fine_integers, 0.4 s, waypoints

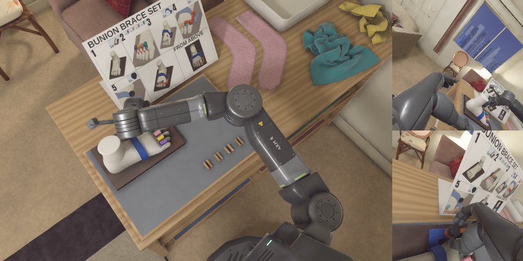R 673 -260 77, -1 0 -100, 55 -83 0, 35, tips 15 22 124, 23 71 125, 6 72 125, -10 41 60, -21 39 55. L 526 227 238, 11 -97 -21, -99 -12 2, 96, tips 15 12 123, 21 -106 124, 4 -106 125, -13 -107 122, -28 -104 102. Base. Camera 277 48 1019, 20 -36 -91, -87 -49 0
67284,-25976,7704,30063,9059,-113,3460,1474,2189,12427,2344,7129,12529,610,7170,12528,-988,4129,5986,-2142,3936,5465,52606,22691,23807,14659,-12836,11618,9600,1505,1196,12310,2111,-10564,12424,396,-10618,12530,-1255,-10690,12154,-2815,-10438,10222,0,0,0

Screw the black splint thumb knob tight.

67218,-25905,7685,23362,21072,-86,3487,1424,2124,12430,2365,7062,12532,607,7111,12523,-983,4052,6532,-2162,3922,5772,52603,22677,23795,14666,-12833,11614,9600,1503,1195,12310,2112,-10562,12425,395,-10616,12531,-1257,-10692,12153,-2816,-10437,10222,-3,9,1
